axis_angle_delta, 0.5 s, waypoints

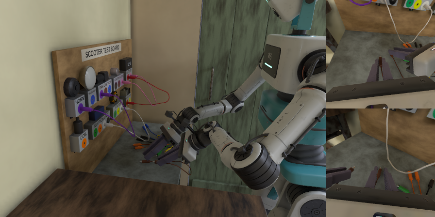R 584 -8 777, 67 32 -67, 43 -90 0, 24. L 508 69 805, 74 -17 -65, 0 -97 26, 12. Base. Camera 372 908 1320, 15 -93 -33, -98 -17 3

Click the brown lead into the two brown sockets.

right position: 0.0 0.4 -1.1; rotation: 0.00 -0.08 -1.00 8.9
left position: 0.0 0.0 0.0; rotation: 0.64 0.08 0.76 0.5; gripper: 0.0
base: 0.0 0.0 0.0
